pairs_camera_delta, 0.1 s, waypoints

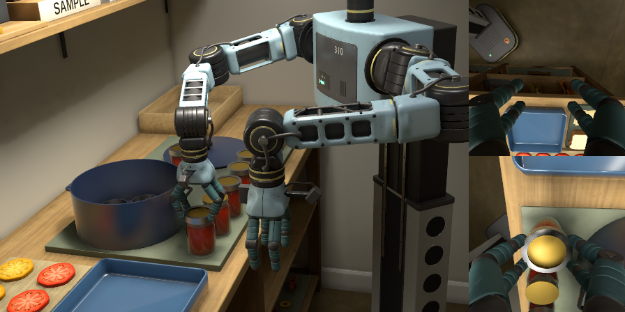R -81 129 1472, 6 93 37, -96 -5 27, 53, tips 20 -34 130, 19 36 131, -19 34 131, -19 -34 131. L 63 166 1114, 6 93 37, -26 37 -89, 64, tips 19 40 131, 19 -40 131, -19 -40 131, -19 40 131. Base. Camera 777, -6 -93 -37

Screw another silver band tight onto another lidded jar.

R: position x=-1 y=+6 z=+3 rotation rx=+1.7 ry=+23.0 rz=+9.1 grip=-14 thumb thumb_x=-2 thumb_y=+32 thumb_z=-11 index index_x=+2 index_y=-52 index_z=-25 middle middle_x=+2 middle_y=-50 middle_z=-25 ring ring_x=+2 ring_y=+49 ring_z=-24 | L: position x=-1 y=+1 z=+0 rotation rx=+0.0 ry=+0.5 rz=+0.1 grip=-1 thumb thumb_x=+0 thumb_y=+0 thumb_z=+0 index index_x=+0 index_y=+0 index_z=+0 middle middle_x=+0 middle_y=+0 middle_z=+0 ring ring_x=+0 ring_y=-1 ring_z=+0 | base forward=+0 left=+0 turn_left=+0.0
